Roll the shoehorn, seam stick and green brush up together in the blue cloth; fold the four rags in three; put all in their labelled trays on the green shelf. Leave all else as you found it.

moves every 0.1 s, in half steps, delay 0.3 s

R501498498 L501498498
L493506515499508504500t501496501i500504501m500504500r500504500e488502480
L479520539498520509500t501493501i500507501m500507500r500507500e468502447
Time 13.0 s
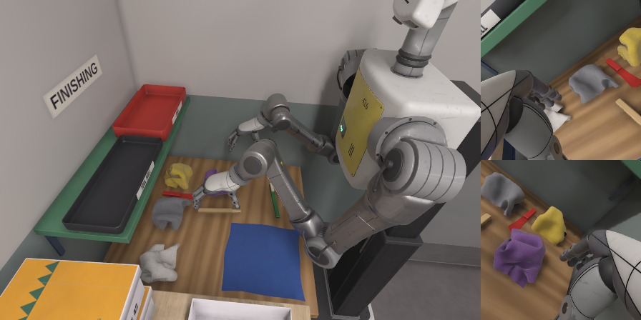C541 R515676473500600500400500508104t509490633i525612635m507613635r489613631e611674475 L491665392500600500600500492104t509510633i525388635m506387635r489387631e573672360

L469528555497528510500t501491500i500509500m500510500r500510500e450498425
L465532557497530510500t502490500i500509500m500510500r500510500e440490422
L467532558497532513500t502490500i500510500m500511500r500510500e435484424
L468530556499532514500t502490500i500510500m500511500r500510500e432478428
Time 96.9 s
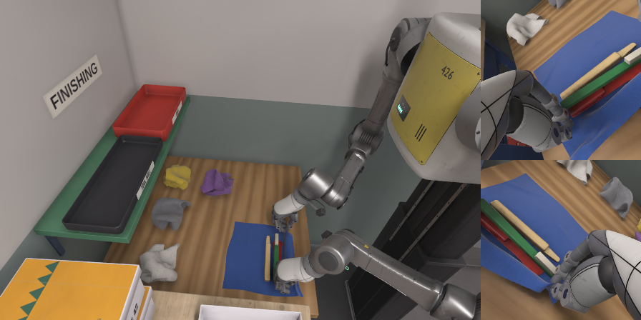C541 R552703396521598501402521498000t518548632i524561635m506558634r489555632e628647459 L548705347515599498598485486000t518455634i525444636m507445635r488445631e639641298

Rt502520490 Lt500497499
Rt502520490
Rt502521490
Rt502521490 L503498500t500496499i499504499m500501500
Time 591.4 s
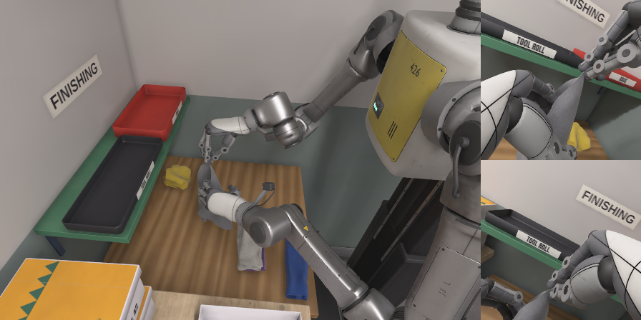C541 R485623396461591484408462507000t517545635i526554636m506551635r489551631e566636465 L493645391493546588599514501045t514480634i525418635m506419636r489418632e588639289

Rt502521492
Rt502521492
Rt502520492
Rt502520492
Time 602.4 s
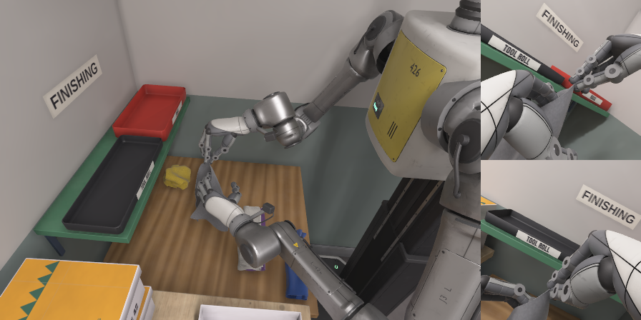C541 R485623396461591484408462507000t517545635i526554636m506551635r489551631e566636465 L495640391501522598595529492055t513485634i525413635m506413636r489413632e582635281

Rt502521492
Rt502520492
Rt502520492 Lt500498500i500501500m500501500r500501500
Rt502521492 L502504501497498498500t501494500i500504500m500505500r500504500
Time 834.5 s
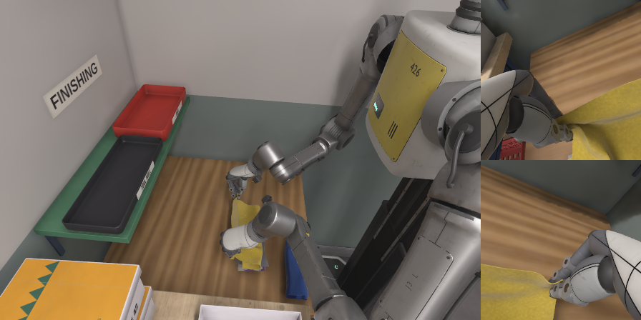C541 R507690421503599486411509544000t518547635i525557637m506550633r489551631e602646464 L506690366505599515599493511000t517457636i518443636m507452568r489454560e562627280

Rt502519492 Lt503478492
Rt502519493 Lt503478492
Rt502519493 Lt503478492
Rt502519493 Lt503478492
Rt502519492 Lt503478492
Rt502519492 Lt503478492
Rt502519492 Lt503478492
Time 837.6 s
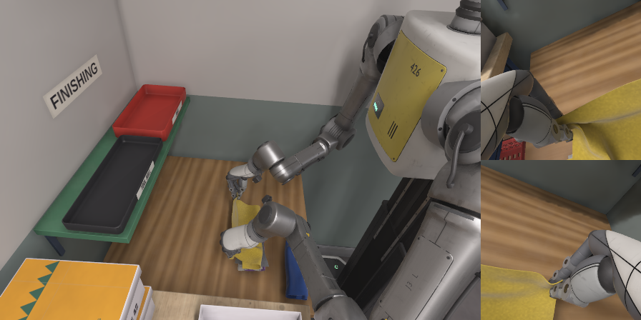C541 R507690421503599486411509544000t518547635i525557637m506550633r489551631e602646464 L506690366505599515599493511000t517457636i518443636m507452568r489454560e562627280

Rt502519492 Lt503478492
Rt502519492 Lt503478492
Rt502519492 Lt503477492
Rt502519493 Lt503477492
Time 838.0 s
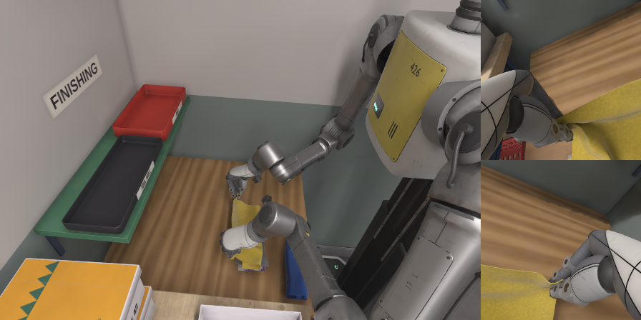C541 R507690421503599486411509544000t518547635i525557637m506550633r489551631e602646464 L506690366505599515599493511000t517457636i518443636m507452568r489454560e562627280

Rt502519493 L500498500496504502500t503478492
Rt502519493 L500498500489508501500t503478491
Rt502519492 L498498499484512500500t503478491
Rt502519492 L500498500484514500500t503477492
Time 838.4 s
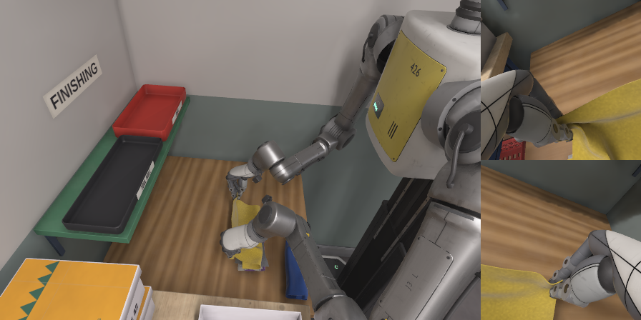C541 R507690421503599486411509544000t518547635i525557637m506550633r489551631e602646464 L506690366505599515599493511000t517457636i518443636m507452568r489454560e562627280

Rt502519492 L500500500483514502500t503477492e471490508
Rt502519492 L500498500483514502500t503477492
Rt502519493 L498498499483514502500t503477492
Rt502519493 L498498499484514500500t503477492
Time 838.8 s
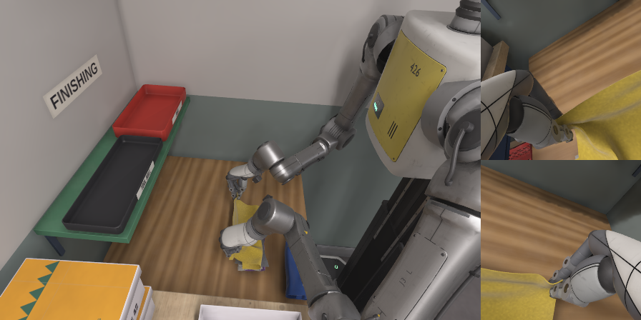C541 R507690421503599486411509544000t518547635i525557637m506550633r489551631e602646464 L505691366505600504600495502000t517458636i518443636m507452568r489454560e559626281

Rt502519493 L500500500483512499500t503477492
Rt502519492 L500498500483512499500t503477491
Rt502519492 L500498500487510500500t503478492
Rt502519492 Lt503478492
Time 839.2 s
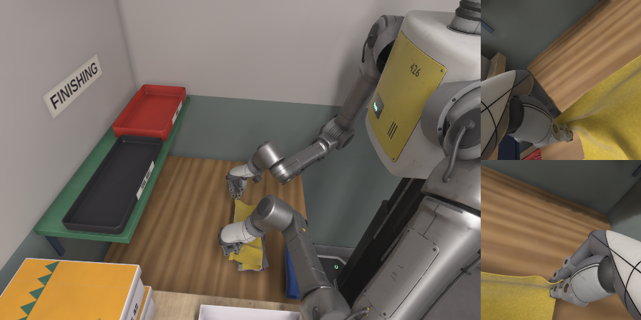C541 R507690421503599486411509544000t518547635i525557637m506550633r489551631e602646464 L504691365503600493600496494000t517457636i518443636m507452568r489454560e554624283

Rt502519493 Lt503478492
Rt502519493 Lt503478492
Rt502519493 Lt503478492
Rt502519492 Lt503478492
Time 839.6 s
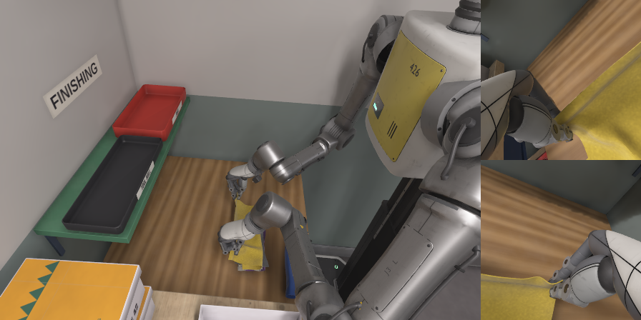C541 R507690421503599486411509544000t518547635i525557637m506550633r489551631e602646464 L504691364503599484599495488000t517457636i518443636m507452568r489454560e551624285

Rt502519492 L503498500499500502500t503478492
Rt502519492 L501500498t503478492
Rt502519492 Lt503478492
Rt502519493 Lt503478492
Rt502519493 Lt503478492
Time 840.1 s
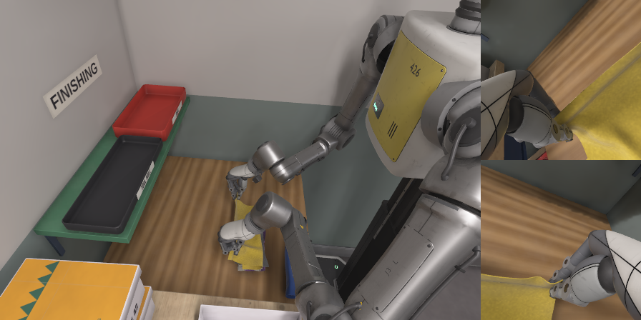C541 R507690421503599486411509544000t518547635i525557637m506550633r489551631e603646464 L504691364503599484599495488000t517457636i518443636m507452568r489454560e551624285

Rt502519493 Lt503478492
Rt502519492 Lt503478492
Rt502519492 Lt503478492
Rt502519492 Lt503478492
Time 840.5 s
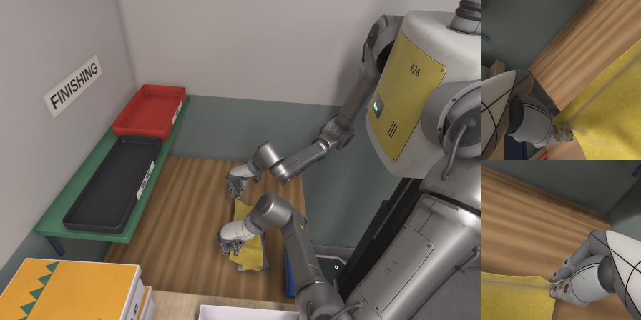C541 R507690421503599486411509544000t518547635i525557637m506550633r489551631e603646464 L504691364502599484599496488000t517457636i518443636m507452568r489454560e551624285

Rt502519493 Lt503478492
Rt502519493 Lt503478492
Rt502519493 Lt503478492
Rt502519492 Lt503478492
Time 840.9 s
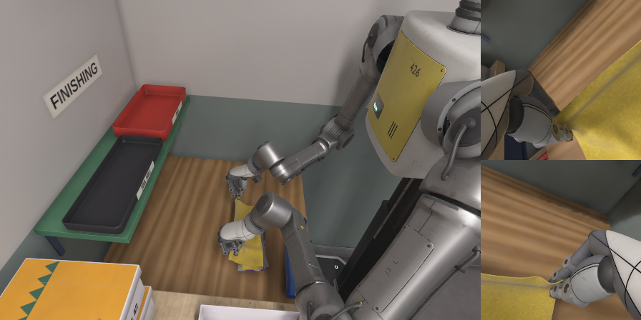C541 R507690421503599486411509544000t518547635i525557637m506550633r489551631e602646464 L504691364502599484599496488000t517457636i518443636m507452568r489454560e551624285

Rt502519492 Lt503478492
Rt502519492 Lt503478492
Rt502519492 Lt503478492
Rt502519493 Lt503478492
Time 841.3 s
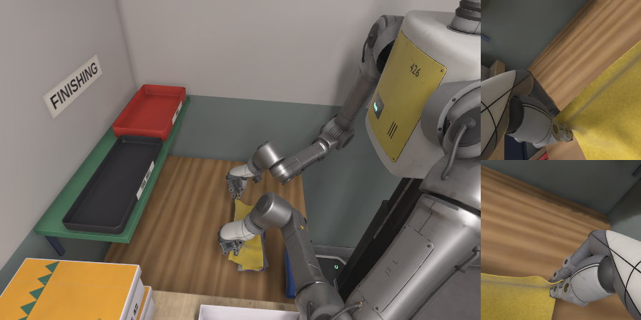C541 R507690421503599486411509544000t518547635i525557637m506550633r489551631e603646464 L504691364502599484599496488000t517457636i518443636m507452568r489454560e551624285

Rt502519493 Lt503478492
Rt502519493 Lt503478492
Rt502519492 Lt503478492
Rt502519492 Lt503478492
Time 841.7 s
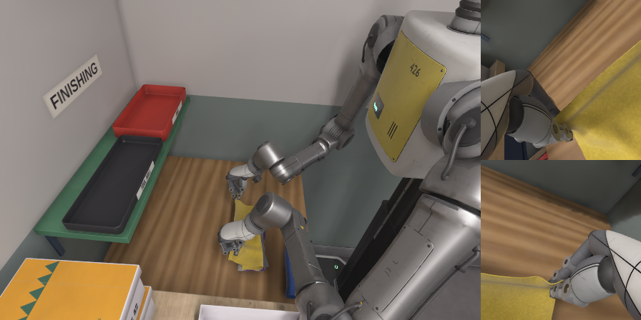C541 R507690421503599486411509544000t518547635i525557637m506550633r489551631e603646464 L504691364502599484599496488000t517457636i518443636m507452568r489454560e551624285

Rt502519492 Lt503478492
Rt502519493 Lt503478492
R503500500t502519493 L503498500502500501500t503478492
R504506501500498503500t502519493 L509504502503498502500t503478492
R507510501498496506500t502519492e506496515 L513508503505496504500t503478492
R508510499498496506500t502519492 L516508502506496505500t503478492
R510506500498496506500t502519492 L517504501505498507500t503478492
R513502500498498509500t502519492 L518502499503498510500t503478492
R516498500499500512500t502519493 L518500499501500511500t503478492
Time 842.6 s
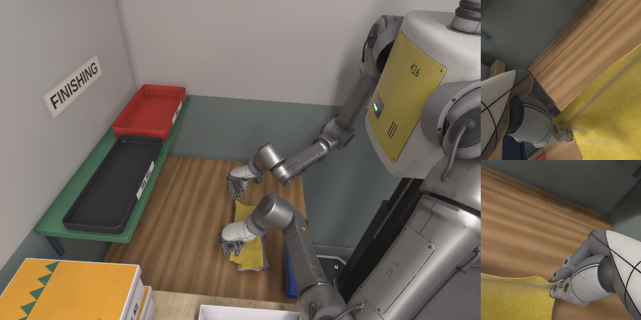C541 R507691421502599486410508543000t518547635i526557637m506550633r489551631e604646466 L505692364502599485599497489000t517457636i518443636m507452568r489454560e553625285

R518496499499502514500t502519493 L520498498500502513500t503478492
R520494500499502514500t502519493 L520496498500502513500t503478492e511502493
R521496499500502513500t502519492 L518496499500502513500t503478492
R521498499500502513500t502519492 L518498499502502514500t503478492
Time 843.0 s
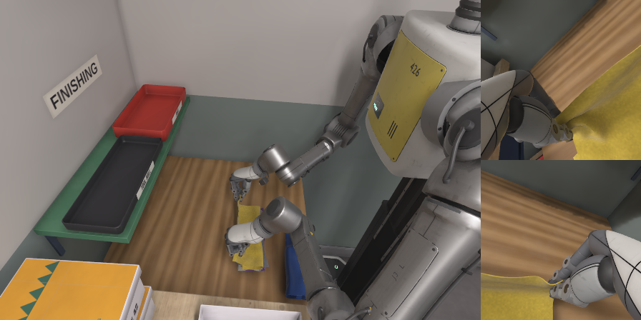C541 R509692420496599485409503541000t518547635i525557636m506550633r489551631e608645467 L508693365495599488599503490000t517457636i518443636m507452568r489454560e557627284

R518500499499504514500t502519492 L518500499502502514500t503478492
R520500498499504514500t502520493 L521500499502502514500t503478492
R520502498500502516500t502520493 L521500499502502517500t503478492
R521504499499502517500t502520493 L520502500502502517500t503478492
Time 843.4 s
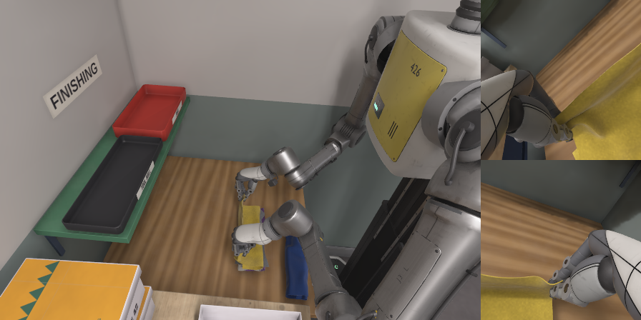C541 R513691420486598485410494543000t518546635i525557636m506550633r489551631e615645468 L511692364486598489598513489000t517457636i518443636m507452568r489454560e560627282

R520504500499504517500t502520492 L518504499500502516500t503478492
R520504500499504517500t502520492 L518504499500502516500t503478492
R518506499500502516500t502520492 L517504498502502514500t503478492
R516506500500502516500t502520492 L517506498502500514500t503478492
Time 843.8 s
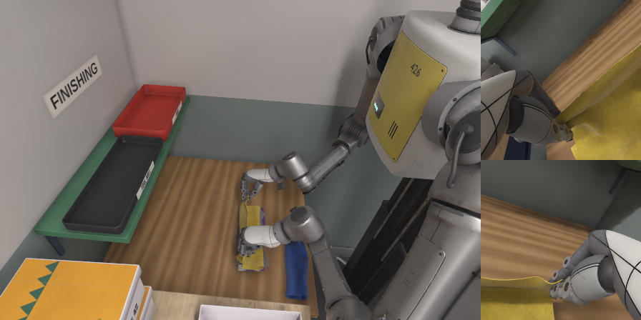C541 R516691420477596485412485544000t518547635i525557636m506550633r489551631e623645467 L514692364476597490597523488000t517457636i518443636m507452568r489454560e565629281

R516508500499502514500t502520492 L516506500502500514500t503478492
R516506500499502514500t502520492 L516508500502502514500t503478492e508504503
R516508500499504514500t502520492 L514508498500502516500t503478492
R516508500499504514500t502520492 L514508498500502516500t503478492
